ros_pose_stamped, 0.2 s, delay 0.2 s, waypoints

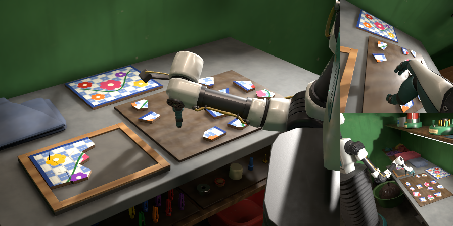R 419 -481 923, 1 -3 -100, 27 -96 3, 66, tips 15 6 124, 24 87 125, 6 87 125, -10 40 66, -21 39 60. Base. Camera 136 660 1599, 23 -84 -49, -97 -26 -1
pose: {position: {x: 0.4185, y: -0.4807, z: 0.9228}, orientation: {x: 0.990, y: 0.139, z: 0.003, w: 0.014}}
gripper: {position: 0.0661}
thumb: {thumb_x: 0.0154, thumb_y: 0.0060, thumb_z: 0.1244}
index: {index_x: 0.0240, index_y: 0.0868, index_z: 0.1249}
middle: {middle_x: 0.0062, middle_y: 0.0875, middle_z: 0.1252}
ring: {ring_x: -0.0096, ring_y: 0.0398, ring_z: 0.0661}
little: {little_x: -0.0211, little_y: 0.0389, little_z: 0.0597}
base: {forward: 0.0000, left: 0.0000, turn_left: 0.000}

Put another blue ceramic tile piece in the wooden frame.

pose: {position: {x: 0.3520, y: -0.5811, z: 0.9228}, orientation: {x: 1.000, y: 0.003, z: 0.001, w: 0.009}}
gripper: {position: 0.0664}
thumb: {thumb_x: 0.0154, thumb_y: 0.0057, thumb_z: 0.1243}
index: {index_x: 0.0239, index_y: 0.0864, index_z: 0.1249}
middle: {middle_x: 0.0068, middle_y: 0.0867, middle_z: 0.1251}
ring: {ring_x: -0.0097, ring_y: 0.0398, ring_z: 0.0660}
little: {little_x: -0.0209, little_y: 0.0388, little_z: 0.0597}
base: {forward: 0.0003, left: -0.0006, turn_left: 0.000}
